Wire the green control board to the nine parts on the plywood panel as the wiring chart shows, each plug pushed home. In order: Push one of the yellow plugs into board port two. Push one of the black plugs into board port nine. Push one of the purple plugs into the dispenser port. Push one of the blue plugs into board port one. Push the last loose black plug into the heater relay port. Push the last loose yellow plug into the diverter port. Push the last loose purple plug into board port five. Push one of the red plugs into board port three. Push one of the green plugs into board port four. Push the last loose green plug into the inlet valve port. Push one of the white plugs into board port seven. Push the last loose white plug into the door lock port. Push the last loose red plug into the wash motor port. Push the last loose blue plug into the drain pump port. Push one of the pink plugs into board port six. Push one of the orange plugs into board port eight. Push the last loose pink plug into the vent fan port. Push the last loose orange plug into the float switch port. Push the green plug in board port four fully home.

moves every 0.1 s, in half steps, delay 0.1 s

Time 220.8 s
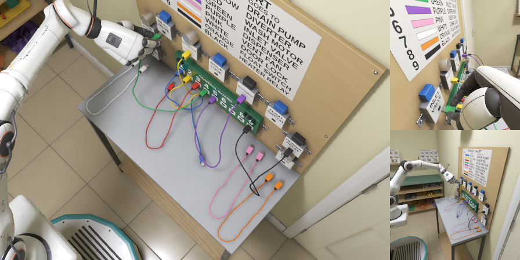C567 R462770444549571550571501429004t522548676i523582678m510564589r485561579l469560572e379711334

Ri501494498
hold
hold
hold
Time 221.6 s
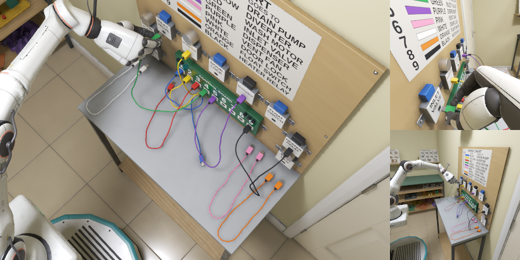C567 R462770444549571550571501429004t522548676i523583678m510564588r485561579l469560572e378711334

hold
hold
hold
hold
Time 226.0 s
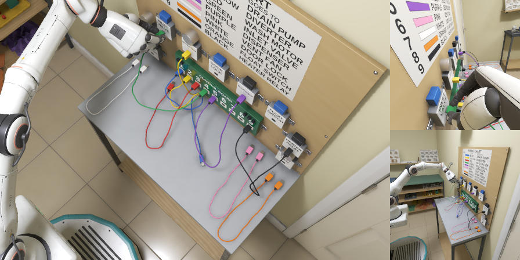C567 R466769448551573545561507421002t519550676i522583678m509564589r485561579l469560572e382721343

R510504512502506501500t504520493
R507502509
R507504509502500501500
hold
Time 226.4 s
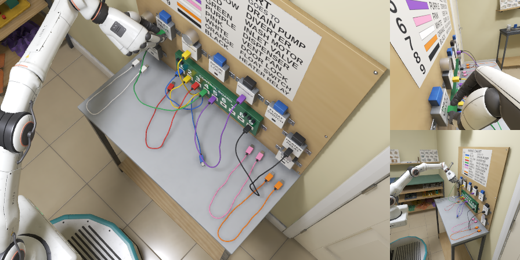C567 R467770449552573544557508418001t517552675i522584678m509564589r485561579l469560572e383726347

hold
hold
hold
hold
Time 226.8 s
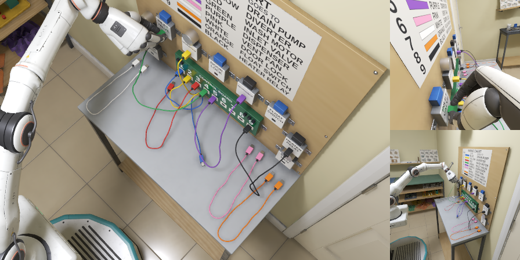C567 R467770449552573544557508418001t517552675i522584678m509564589r485561579l469560572e383726347

hold
hold
hold
hold
Rt508517495
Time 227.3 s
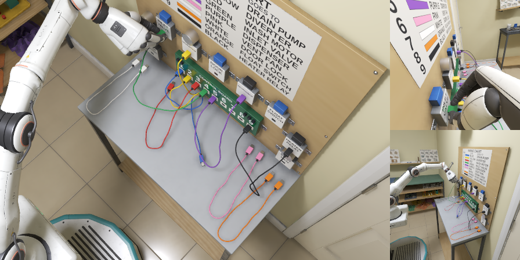C567 R467770449552573544557508418001t517552675i522584678m509564589r485561579l469560572e383726347

Rt507515496i504479493
R502502501t503506498i502491497
R497498497500500500500t500499500i500501500
R497496497
R497496497t499499500i499501500
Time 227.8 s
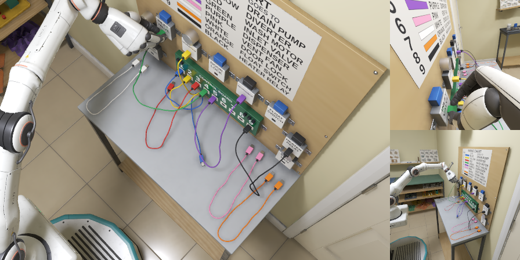C567 R466770449552573544557508418002t517551675i523585679m509564589r485561579l469560572e383725346

R490488488t500498500i499501500
R480478480500498500500t500495500i499504499m500500501r500500501l500500501
R460482481499490497500t502492501i499507499m500501505r500499502l500499502
R442498485500482496500t503493501i499506499m500498509r500497509l501497507
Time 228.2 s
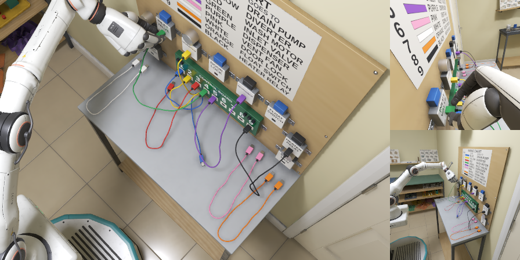C567 R464768447552573544558508419006t516549675i522588679m509564590r485561579l469560572e381722344

R431520491498478493500t504495501i500502500m500496508r500498506l502495507
R429538497498476493500t503498501m500498508r501496506l501498507
R441556504500484496500m500500507r501498505l500500504
R457568505m500502505l500501504
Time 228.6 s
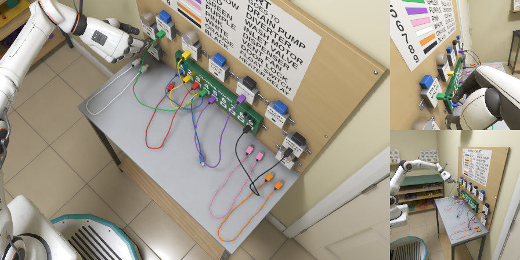C567 R448773447548570553572504430015t521541676i522593678m509561600r486557588l469555581e373710334

R467576509m500500503r500500503
R469576510m500500502r499500502l501500502
R471578509r499501502l501499501
R478578507500498500500
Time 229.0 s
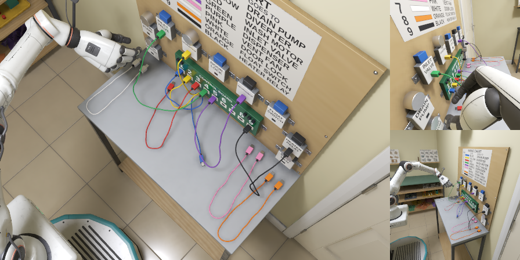C567 R441788449547570553572503431015t521541677i522593678m509561604r486556592l469556584e371713338

R486578503r500501502
R493574502
R500574500
R504576500
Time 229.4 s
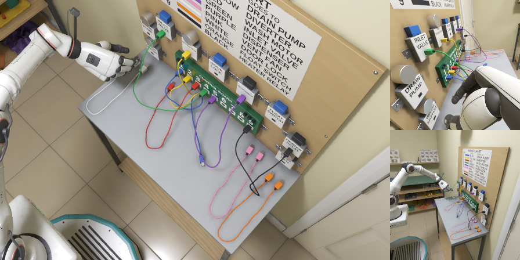C567 R438806451547570553573503431015t521541677i522593678m509561605r486557594l470555584e371719344

R509574499
R511572498
R510564497
R508554496
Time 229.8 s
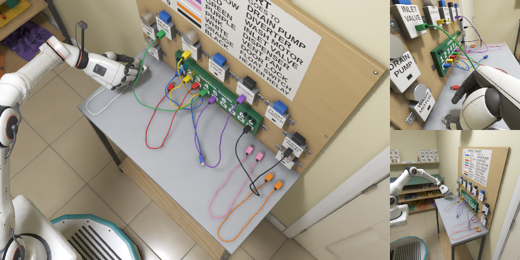C567 R439823451547570553572503431015t521541677i522593678m509561605r486557594l470555584e372727350

R506532496
hold
hold
R499496497
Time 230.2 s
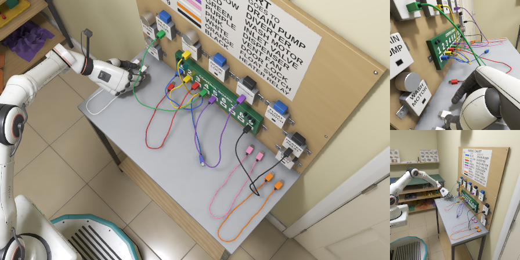C567 R441831451547570553573503431015t521541677i522593678m509561605r486557594l470555584e373731352

hold
R506502507
R514508514
R514514514
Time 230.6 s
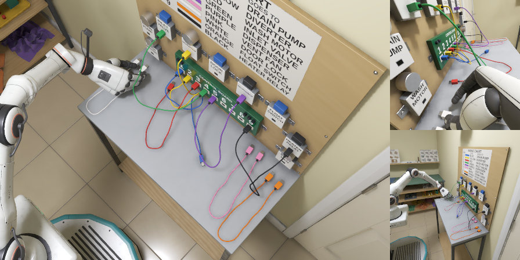C567 R441831452547570553573503431015t521541677i522593678m509561605r486557594l470555584e373731352

R507516505501498498500
R502514501
R501514498500500500500
R499508497
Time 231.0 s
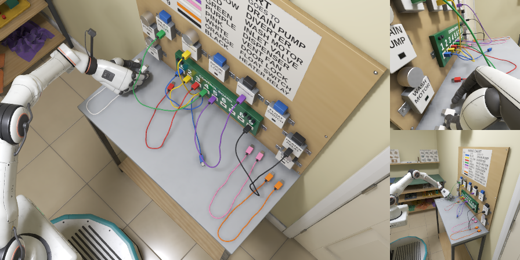C567 R443835454547570553573502432015t521541677i522593678m509561605r486557594l470555584e374736355

R499502497
hold
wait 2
R500498500t500504500i500496500
R497500503t500505500i500495500
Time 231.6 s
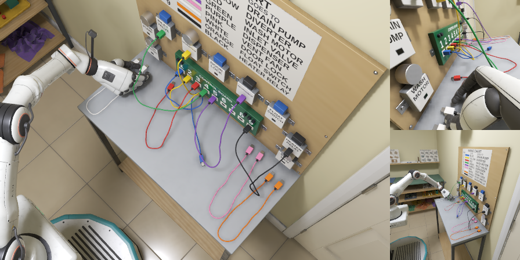C567 R443836454547570553573503432015t521541677i522593678m509561605r486557594l470555584e374736355

R497500503i500495500
Rt500504500i500495500
R501498498t500504500i500495500
Rt500504500i501495500
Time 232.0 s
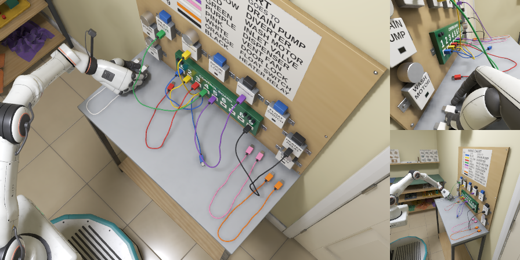C567 R443837455547570553573503432006t521547677i522586678m509561605r486557594l470555584e374737356

Rt500505500i501494500
Rt500504499i501495499r500500499
Rt500508497i501491497m500500496r500500496l500501497
Rt501510496i502490496m500499495l501501496
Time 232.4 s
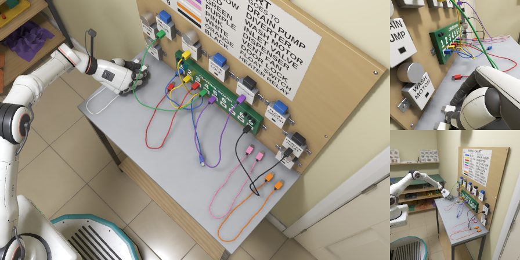C567 R443837455547570553573503432003t522548677i522584679m509561605r486557594l470555584e374737356

R499496497t501507497i501494497r500500496
R493478491t501508498i501494498m500500495r500500496l501501496
R485456482m500500495r500500496
R468440467t501508498i501492498r500501496l501501497
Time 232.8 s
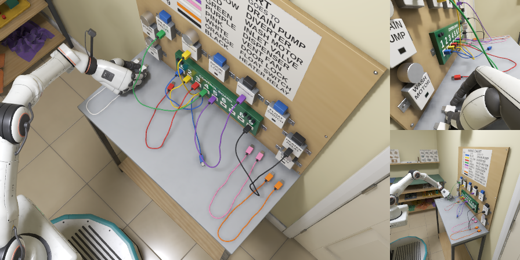C567 R442835455547570553573503432002t522549676i523584678m509561600r486557589l470556580e373736355

R454440453t501510497i501489496m500500496r500501496l500501497
R448436440t501512497i502487496m500500496r500501496l500501497
R453436431498502499500t501514496i502486495m500500496r500501496l500501497
R462436420t501516495i502485495m500501496r499501497l500501497
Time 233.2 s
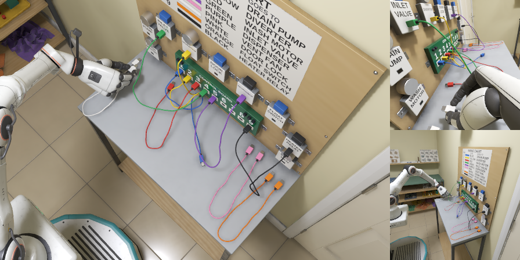C567 R433823445547570554573503432002t522549676i522583678m509561594r486558584l470558576e369722346

R473442411t502518494i503483494r499501497
R489446404497502501500i503483494m500502498r499502498l500501498
R498450403m500502498
R507454402496504500500t502517495r500502499
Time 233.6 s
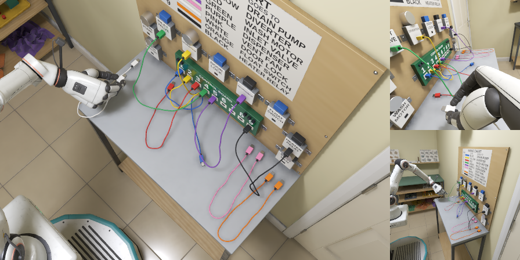C567 R427809424547570553573503432002t521550676i523583678m510563590r486559580l469559572e366703325

R515456401
R533464406
R549470407
R566478416
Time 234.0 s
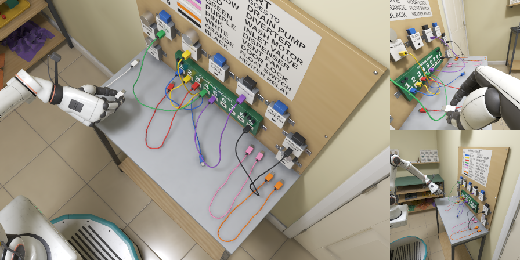C567 R430801406547571552573502431003t521550676i523583678m510564589r486560579l469560572e366695311

R576484422
R582488428
R585490431498504499500
R586492434
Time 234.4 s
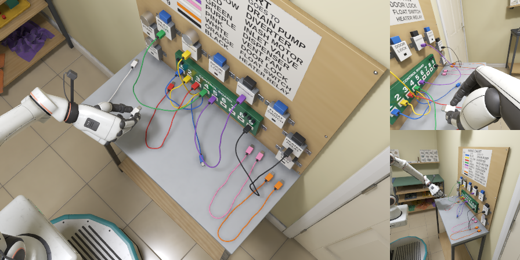C567 R446797389547571552573502431003t521550676i523583678m510564589r486561579l469560572e369691297

R589494437
R593500451
R601506469
R604516490
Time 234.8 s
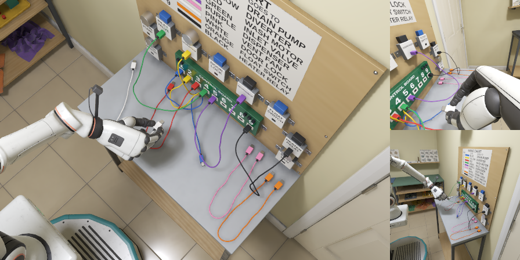C567 R466797377547572551572502431003t521550676i523583678m510564589r486561579l469560572e371690292

R603524509
R602528523
R598528530
R596528534
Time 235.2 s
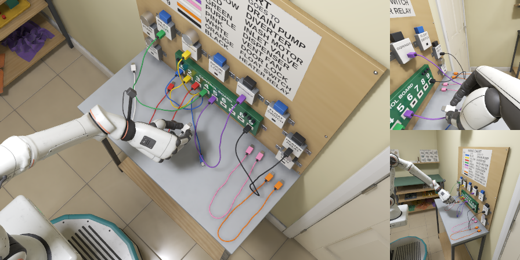C567 R488802378547572551572502431003t521550676i523583678m510564589r486561579l469560572e383694302

R596528534t503517494
R593526530
R583522529
R559512526
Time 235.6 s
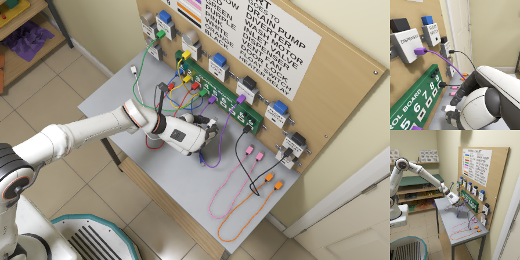C567 R510808385548572550572501430003t522550676i523583678m510564589r486561579l469560572e397703313

R536504524t501517495
R516500514
hold
Rt501515496i502485495
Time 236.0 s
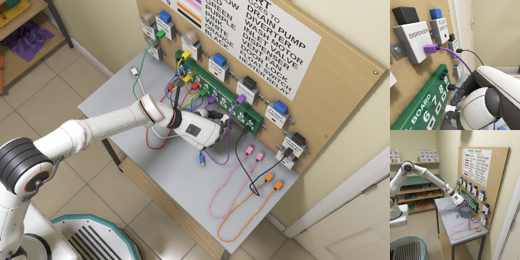C567 R519811390548572550572501430003t521550676i523583678m510564589r486561579l469560572e403708317

Rt501509497i501490497r500501499
R500498500t501507498i501492498
hold
hold
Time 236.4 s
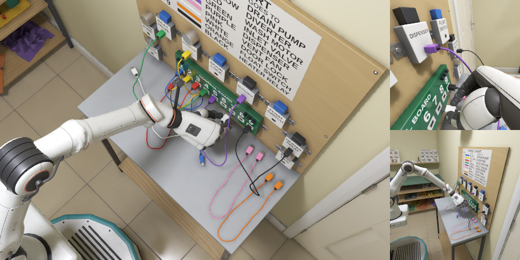C567 R519810390548571551572501430004t521549676i522583678m510564589r486561579l469560572e403709318

hold
R504498501501504503500t501510498i502490497r499500500
R506498507500506504500i502489497
R507498509499504504500t501511497
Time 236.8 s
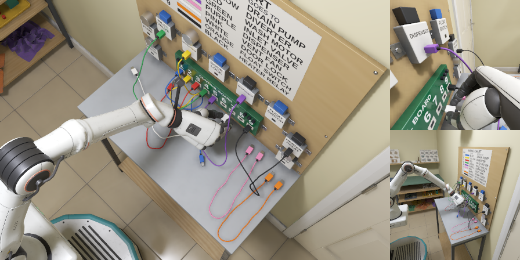C567 R519810391549571550571502429004t521549676i523583678m510564589r486561579l469560572e403709318

R508498507
R507498505i501488497
R502498501t501511497i501488496
hold
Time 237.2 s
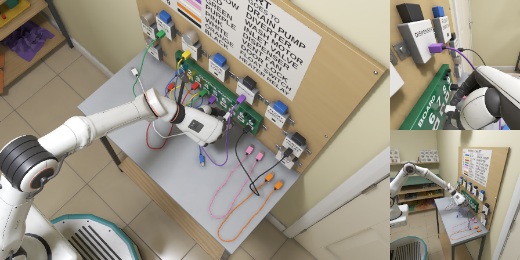C567 R521811393548573549569503428003t521549676i523583679m510564589r485561579l469560572e404711320

hold
hold
hold
R505500504504502500500
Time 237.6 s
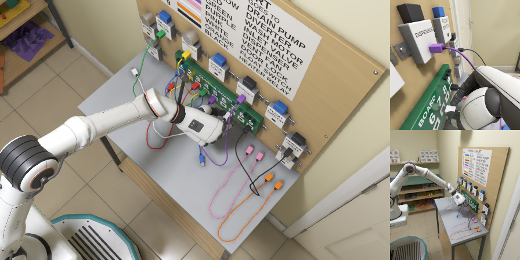C567 R521810393548573549569503428003t521549677i522583678m510564589r485561579l469560572e404711320

R510502508508502501500
Rt502514496i502486496
R503498503504502501500t503516495i503484495
R504500508504506501500t503519494i503481493
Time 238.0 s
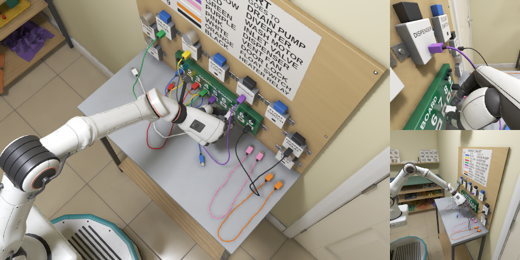C567 R522811394548571551568506427003t520549676i522583678m510564589r485561579l469560572e405711320

R507500511505510504500t504521493i504479492
R508500514507510505500t504523492i504476491
R507502515507508505500t505524492
R506504517503506503500i504475491
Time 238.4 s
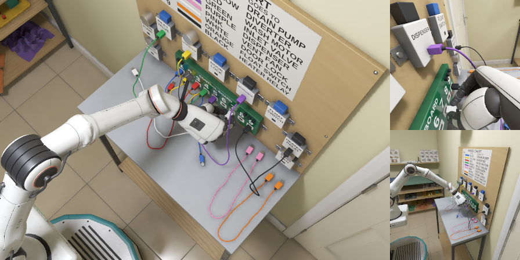C567 R523811394550571550563510423001t517551676i522583678m510564589r485561579l469560572e406713322

R506504517501506503500
hold
hold
hold
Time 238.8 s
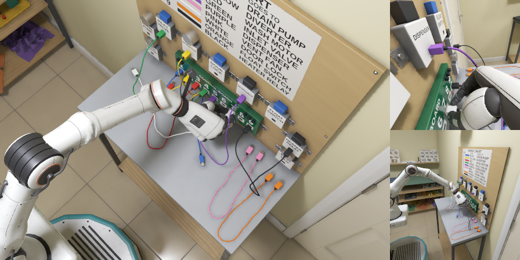C567 R523811396551571549560512421001t517552675i522584679m510564589r485561579l469560572e406714323

hold
R501500503t506520494i504477492m500500501r500500501l500500501
R497498497500500500500t505509497i502488495m499501504r500499502l502497503
R498498495t504495500i500502498m499498508r500497509l502496507
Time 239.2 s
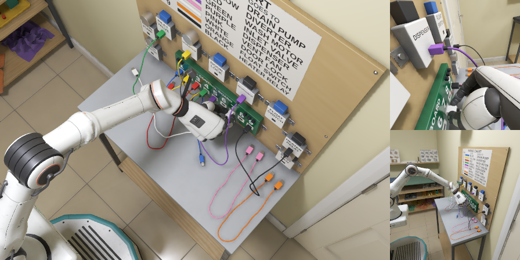C567 R523810395550571549560512421001t517552676i522584679m510564589r485561579l469560572e406714323

R495496496t504490501i499508500m499498513r501495510l501497510
R488484487t504489501i499508500m500499507r500498510l500499509
R475474476i499507501m500500503r500500506
R458472465499494497500t500497500i499502500m500500503r500500503
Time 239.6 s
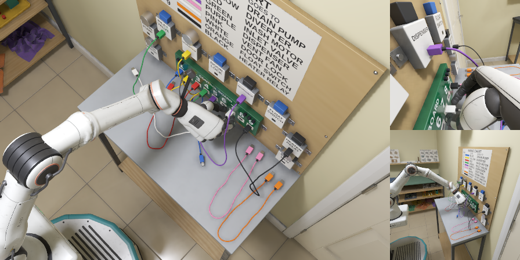C567 R521808394551571549560512421014t522541677i522592678m509563600r486556591l469556583e403710320

R441476459496486494500t499500500m500500503r500500502l501500501
R422478452494482493500i500499500m500500503
R410478449494482493500m500500503
R402476453496486494500
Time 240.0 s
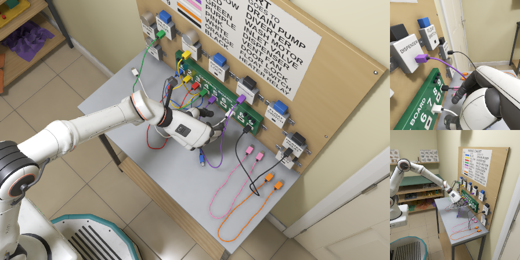C567 R507803384549571552568506427016t521540677i522593678m509562603r486557594l470556585e392699308

R398476458497492497500
R397476466498496499500
R397476472
R394478482499498502500
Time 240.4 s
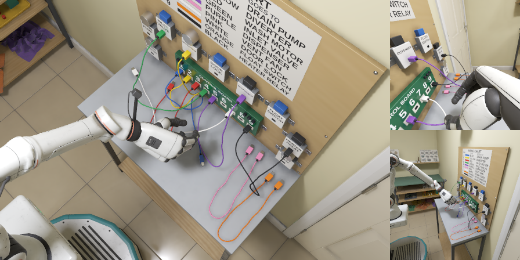C567 R484798376548570553573503431016t521540677i522592678m509562605r486557594l470556585e377691295

R395484495499496502500
R396490517499494502500
R399494535499492504500
R405502554499488504500
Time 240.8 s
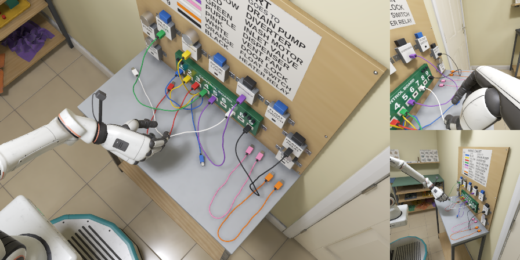C567 R464795376547570555574503433015t521540677i522592678m509562605r486557594l470556585e370689289

R412506565499486502500
R416508571499486502500
R420508573501486503500
R423510574501484503500
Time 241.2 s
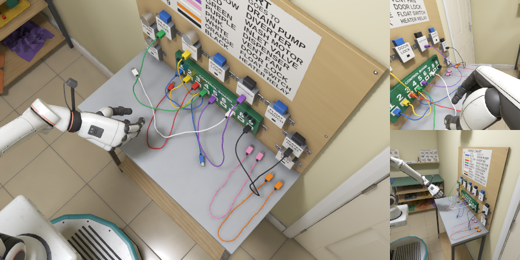C567 R443796389542570557579503439015t521540677i522592678m509562605r486557594l470556585e367690291

R426516577501480503500
R435522583499474502500
R445528584499470502500
R455534586501466503500
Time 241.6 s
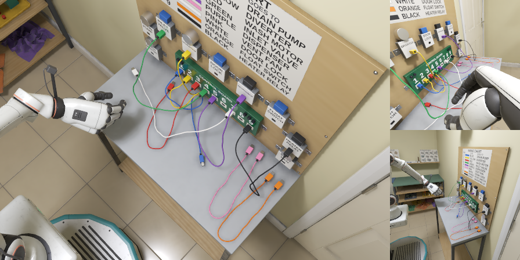C567 R427800406533571562587502451015t521540677i522592678m509562605r486557594l470556585e366691300

R465538587502462501500
R476540581502462501500
R487542581501462503500
R507542573501462503500
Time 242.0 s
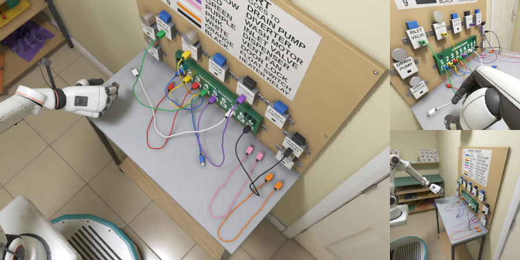C567 R418808426516571568597502475015t521540677i522592678m509562605r486557594l470556585e367695311

R524546567504464501500
R542546554504468501500
R553546546502472501500
R564544534502476501500
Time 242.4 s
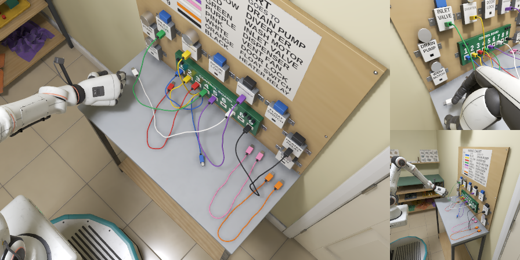C567 R423820442495571570600503504015t521540677i522592678m509562605r486557594l470556585e376703324

R568544523502480501500
R565538509502488501500
R558528498
R538514495503500499500
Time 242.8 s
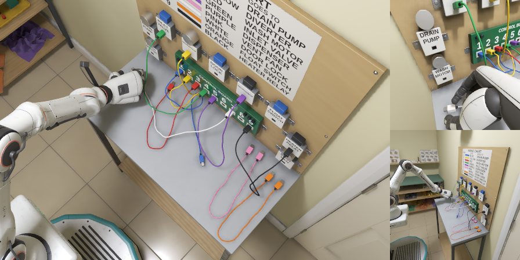C567 R434828447486571569599504516015t521540677i522592678m509562605r486557594l470556585e385708329

hold
hold
R501498498
R501500498500500500500
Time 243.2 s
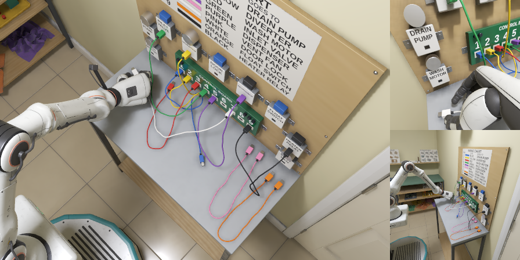C567 R439830446486571569599503517015t521540677i522592678m509562605r486557594l470556585e387710330

R502502507500490500500
R502504518503480499500
R504508518503476499500
R503512514503480499500
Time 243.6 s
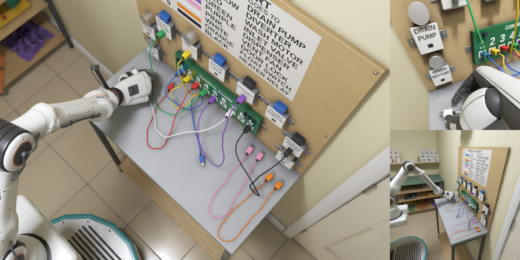C567 R439831449481571568597503524015t521540677i522592678m509562605r486557594l470556585e389712331

R501516509503486499500
R501518503
R501514498
hold
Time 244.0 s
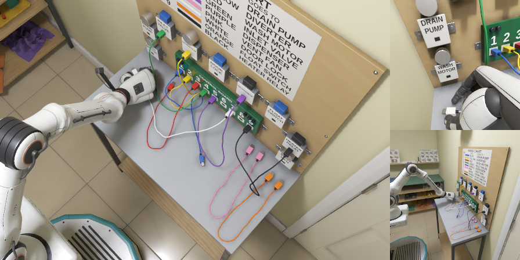C567 R439835451475570566594502534015t521540677i522592678m509562605r486557594l470556585e393715333

hold
R501498498500498500500
hold
hold
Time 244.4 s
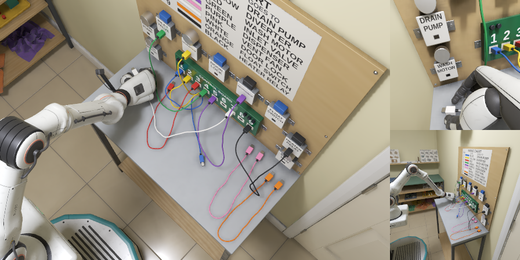C567 R439836451474570566594501535015t521540677i522592678m509562605r486557594l470556585e394716334

hold
Rt500505500i500495500
hold
Ri500494500
R500500496t500504500i500494500
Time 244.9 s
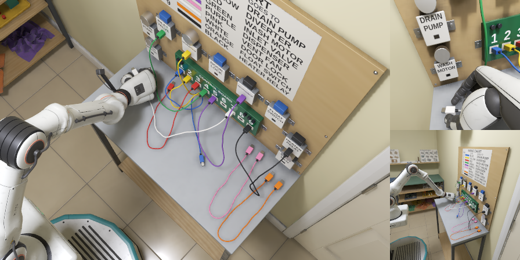C567 R439836451474570566594501535009t521544677i522588678m509562605r486557594l470556585e394716334

Rt500504500i500494500
R501498498t500504500i501494500
Rt500502499i501497499
Rt500508498i501491497m500500498r500501498l500500498
